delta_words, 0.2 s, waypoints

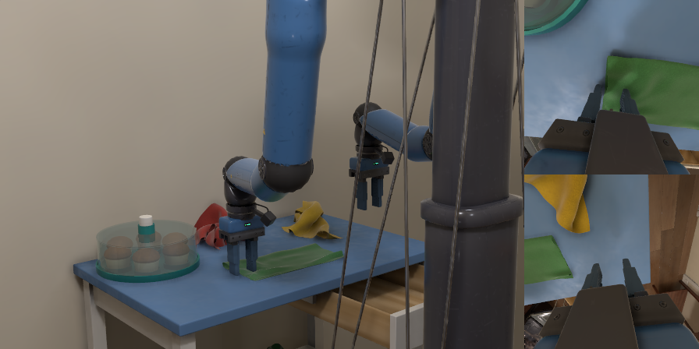R 263 479 1927, 1 100 -1, 83 0 56, 40. L -59 567 1700, 0 100 0, 83 0 56, 36. Base. Camera 1401, -1 20 98, 100 3 0

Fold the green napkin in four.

R right 0 L down 2 open 1
